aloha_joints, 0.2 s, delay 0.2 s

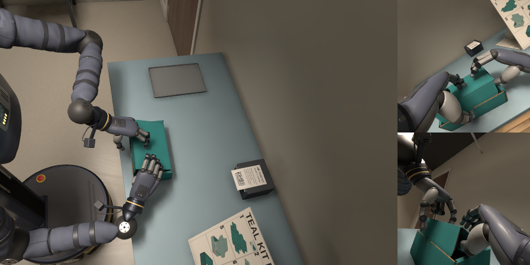R joints -4 13 4 96 116 -60 -73, 472 -118 969, 30 88 -38, 49 20 85, 33, tips 13 19 124, 21 67 125, 4 66 125, -12 62 121, -28 64 109. L joints 58 17 -88 120 11 -93 94, 438 -56 973, 16 -16 -97, -98 6 -17, 64, tips 15 -8 125, 24 -86 126, 7 -87 125, -10 -40 66, -21 -39 60. Torso joints 779. Camera 429 -511 1873, 24 45 -86, 96 -25 14
[1.010, 0.302, -1.541, 2.095, 0.200, -1.628, 1.640, 0.67, 0.015, -0.008, 0.125, 0.024, -0.086, 0.126, 0.007, -0.087, 0.125, -0.010, -0.040, 0.066, -0.021, -0.039, 0.060, -0.075, 0.224, 0.061, 1.671, 2.021, -1.039, -1.267, 0.34, 0.013, 0.019, 0.124, 0.021, 0.067, 0.125, 0.004, 0.066, 0.125, -0.012, 0.062, 0.121, -0.028, 0.064, 0.109, 0.779]

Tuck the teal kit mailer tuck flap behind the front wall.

[1.009, 0.302, -1.542, 2.093, 0.200, -1.626, 1.640, 0.67, 0.015, -0.008, 0.125, 0.024, -0.086, 0.126, 0.007, -0.086, 0.125, -0.010, -0.040, 0.066, -0.021, -0.039, 0.061, -0.075, 0.259, 0.107, 1.647, 2.060, -1.086, -1.266, 0.30, 0.017, 0.021, 0.125, 0.021, 0.065, 0.126, 0.004, 0.066, 0.125, -0.013, 0.066, 0.122, -0.028, 0.067, 0.109, 0.779]
